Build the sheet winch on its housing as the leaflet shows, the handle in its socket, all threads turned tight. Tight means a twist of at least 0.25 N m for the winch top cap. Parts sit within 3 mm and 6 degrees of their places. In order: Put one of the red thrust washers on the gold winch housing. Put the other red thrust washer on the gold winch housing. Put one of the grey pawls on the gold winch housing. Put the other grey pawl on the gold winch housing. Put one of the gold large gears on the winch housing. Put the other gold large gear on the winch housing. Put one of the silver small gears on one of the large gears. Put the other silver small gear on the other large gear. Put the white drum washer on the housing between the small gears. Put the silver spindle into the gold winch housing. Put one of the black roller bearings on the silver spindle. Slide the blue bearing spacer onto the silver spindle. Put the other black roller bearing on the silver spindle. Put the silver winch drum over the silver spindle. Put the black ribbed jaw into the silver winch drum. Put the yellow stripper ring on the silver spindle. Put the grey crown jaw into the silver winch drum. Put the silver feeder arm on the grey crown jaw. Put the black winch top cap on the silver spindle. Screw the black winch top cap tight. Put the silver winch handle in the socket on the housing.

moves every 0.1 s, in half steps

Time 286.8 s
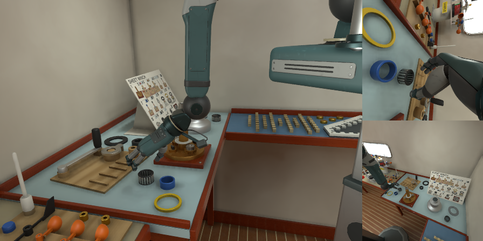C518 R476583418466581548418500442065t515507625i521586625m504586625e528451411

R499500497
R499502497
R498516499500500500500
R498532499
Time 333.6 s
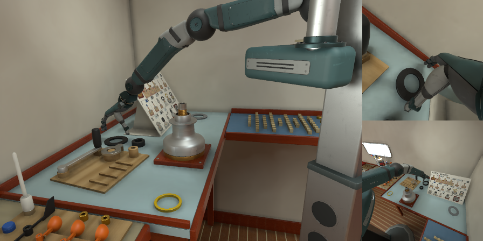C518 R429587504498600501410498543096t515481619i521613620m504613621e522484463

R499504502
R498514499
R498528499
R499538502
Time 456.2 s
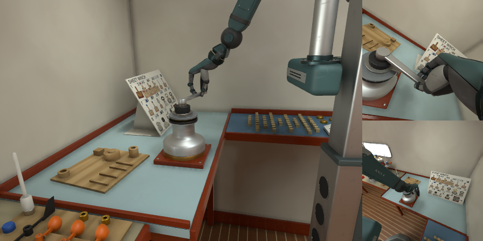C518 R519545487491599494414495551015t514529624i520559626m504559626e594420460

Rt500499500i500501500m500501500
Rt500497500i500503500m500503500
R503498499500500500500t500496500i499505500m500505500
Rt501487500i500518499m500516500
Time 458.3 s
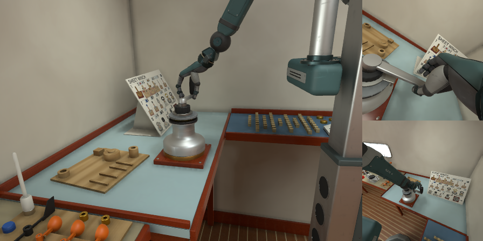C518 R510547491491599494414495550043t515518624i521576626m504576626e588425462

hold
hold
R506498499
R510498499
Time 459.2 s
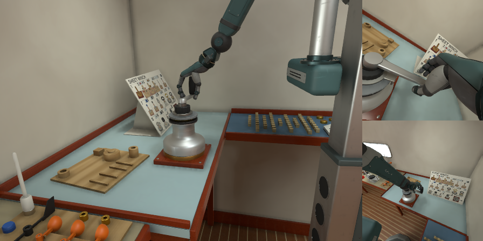C518 R511547491491599495414495550043t515518624i521576626m504576626e589425462

R500464500
R503448499
R504440498
R509438494500496496500
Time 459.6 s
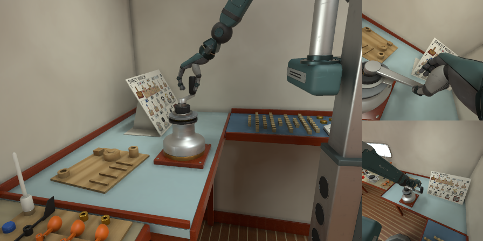C518 R511538491491599495414495550043t515518624i521576626m504576626e594420460

R516442489503494492500
R534436483504488486500
R548430480504484482500
R545440481505486484500
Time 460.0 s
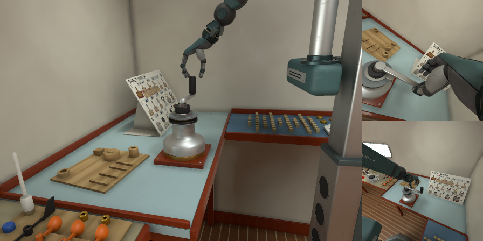C518 R518525488500600497410502543043t515518624i521576626m504576626e605412455

R533460488504492490500
R518482494500496496500
hold
hold
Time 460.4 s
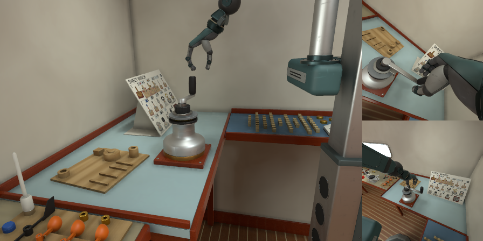C518 R522519486504600498408505540043t515518624i521576626m504576626e610409452

hold
hold
hold
hold
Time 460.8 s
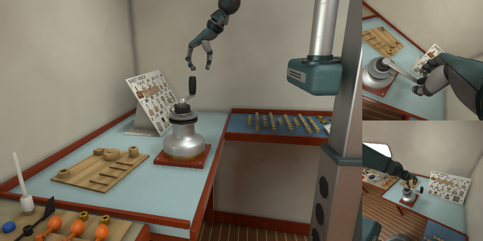C518 R522519486504600498408505540043t515518624i521576626m504576626e610409452

hold
hold
hold
hold
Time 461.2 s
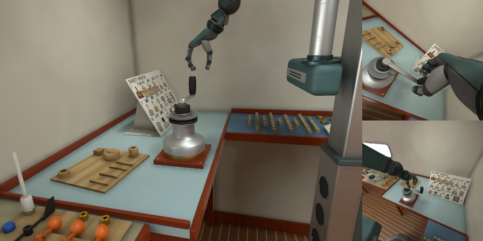C518 R522519486504600498408505540043t515518624i521576626m504576626e610409452

done
